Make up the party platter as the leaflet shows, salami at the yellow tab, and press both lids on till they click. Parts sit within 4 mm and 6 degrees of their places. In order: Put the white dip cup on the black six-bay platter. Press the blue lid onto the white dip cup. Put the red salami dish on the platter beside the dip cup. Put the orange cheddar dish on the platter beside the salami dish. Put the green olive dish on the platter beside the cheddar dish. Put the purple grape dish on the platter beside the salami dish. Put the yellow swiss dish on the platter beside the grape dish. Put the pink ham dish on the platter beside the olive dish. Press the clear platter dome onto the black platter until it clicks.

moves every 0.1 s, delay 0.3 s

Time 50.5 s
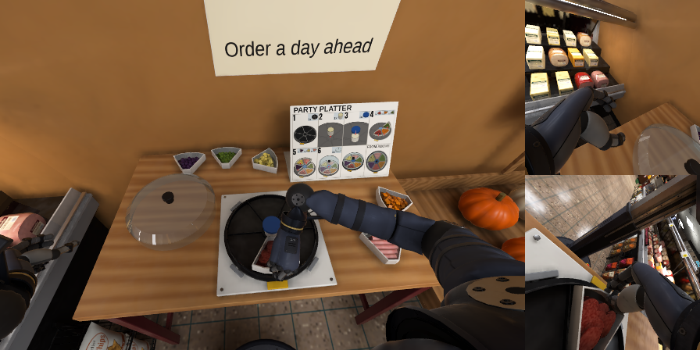C548 R515660303465594501500501400000t513540624i524551625m505552624r490543556l478542550e599607296 L383627308511564576599500485052t515487624i524420625m506420625r490460566l478461560e380593191 E483547

R500504500505500501500
hold
hold
hold
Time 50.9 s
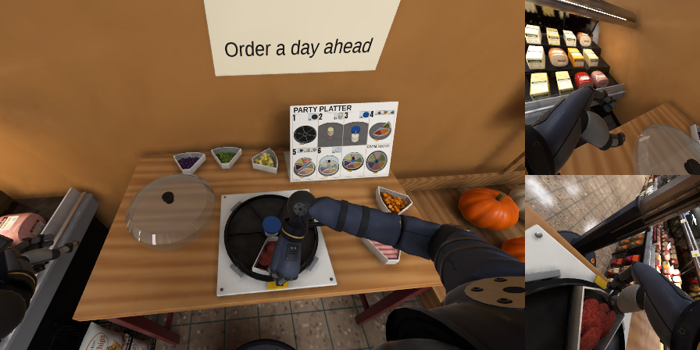C548 R515663303465593509500510400000t513540624i524551625m505552624r490543556l478542550e600607294 L383627308511564576599500485052t515487624i524420625m506420625r490460566l478461560e380593191 E483547

Rt500519492i498492497m500492496
R500499500t499500500i500499500m500499500
Rt500499500i500502500m500501500
Rt500498500i500503500m500503500
Rt500498499i500504499m500504499
Ri500503500m500503500
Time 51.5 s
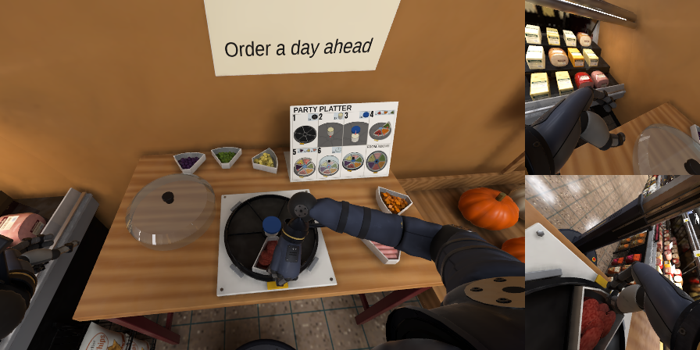C548 R516663303465593510500510401000t513538625i524551625m506552625r490543556l478542550e601607294 L383627308511564576599500485052t515487624i524420625m506420625r490460566l478461560e380593191 E483547

R500499500
R500493500t501499500i500502500r500499502l500499501
R501484500i500502500m500501500r500500504l501498505
R507471504500503499500r500499504l500499504
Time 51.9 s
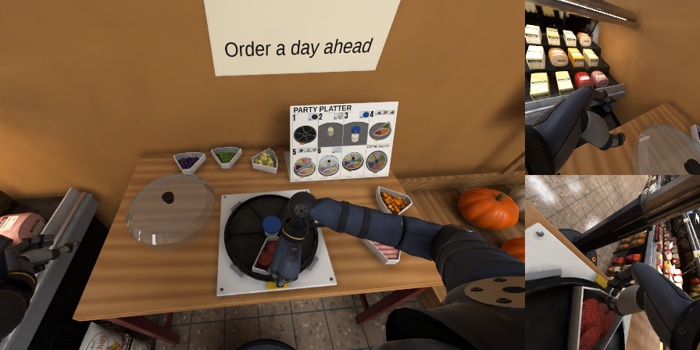C548 R516663303465593510500510401004t513536624i524555625m506556624r490543556l478542550e601607294 L383627308511564576599500485052t515487624i524420625m506420625r490460566l478461560e380593191 E483547

R516462510499507499500t501498501i500504501m501504501r500497504l501498504
R528466518499513498500r500498504l501499504
R539475525499518497500t501498500r500499505l501499504e535466492
R547487529499521497500m500501500
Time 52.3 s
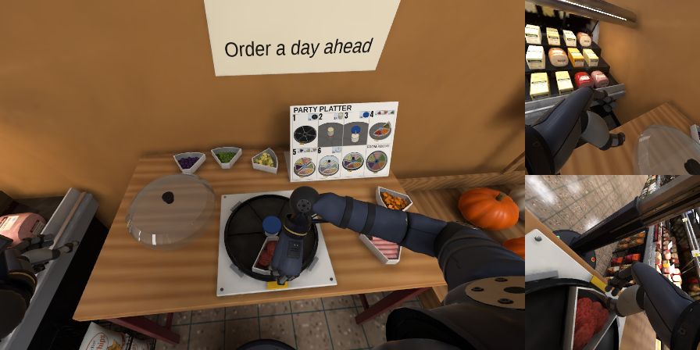C548 R518653304466593511496510401007t514535624i524557625m506557625r490542560l478540555e605602295 L383627308512564576599499485052t515487624i524420625m506420625r490460566l478461560e380593191 E483547

R550496532499522497500
R551500532499523497500r500500501l500500501
R550500533499523497500
R547500531499521497500
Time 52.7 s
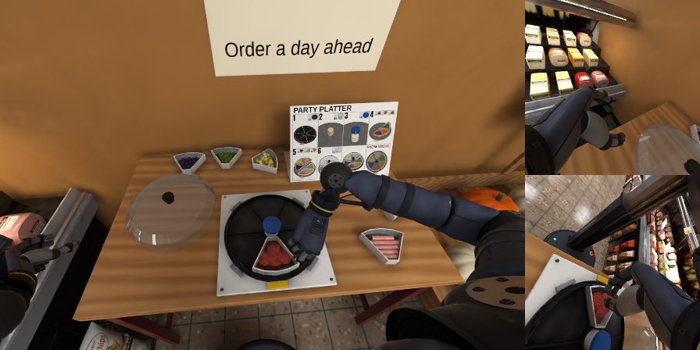C548 R536644316474595518469510405012t515533624i524560625m506560626r490540565l479539559e620588290 L383627308511564576599500485052t515487624i524420625m506420625r490460566l478461560e380593191 E483547

R542500528499519498500
R530500520499514498500
R518500512499508499500
R508500505
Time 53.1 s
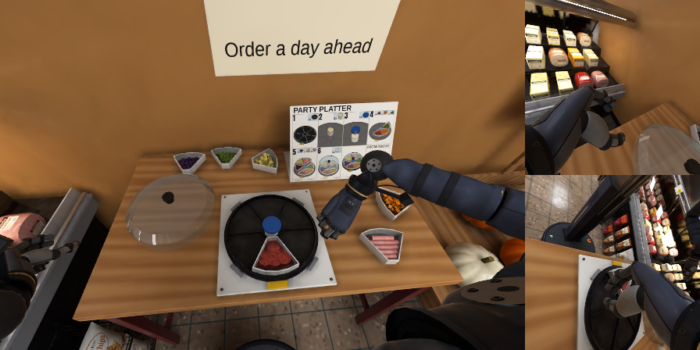C548 R558644330485596523440510420012t515533624i524560625m506561625r490540566l479539560e628576284 L383627308512564576599500485052t515487624i524420625m506420625r490460566l478461560e380593191 E483547

R502499501500501499500
hold
R500500500
hold
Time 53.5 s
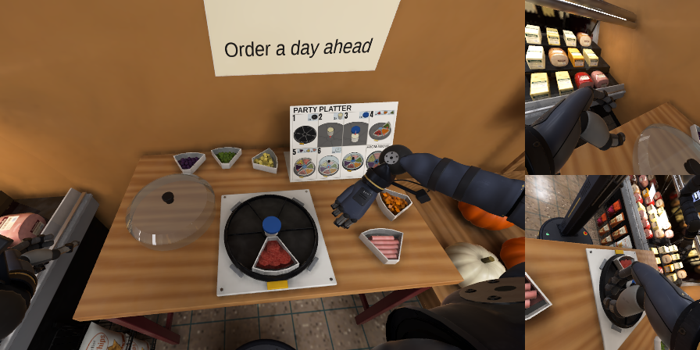C548 R565644334488597523432509427012t515533624i524560625m506561625r490540566l479539560e629574283 L383627308511564576599500485052t515487624i524420625m506420625r490460566l478461560e380593191 E483547

Re500504498
Re499511496
Re498515494
Re497517494
